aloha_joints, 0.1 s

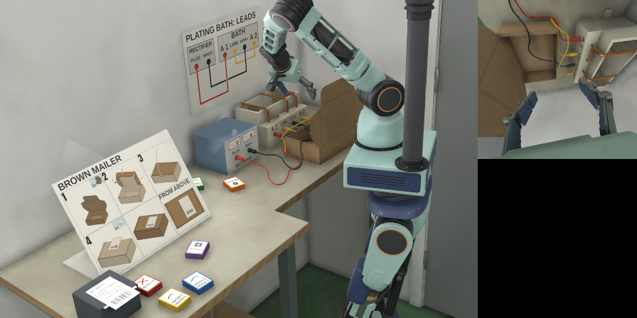R joints -37 41 -72 123 3 28 71, 374 -317 227, -8 -64 -77, 99 -14 1, 100. Torso joints 438. Base. Camera -263 1684 993, 37 -82 -43, -93 -37 -8
[-0.639, 0.718, -1.260, 2.145, 0.046, 0.480, 1.235, 0.72, 0.438, 0.000, 0.000, 0.000]

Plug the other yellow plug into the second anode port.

done
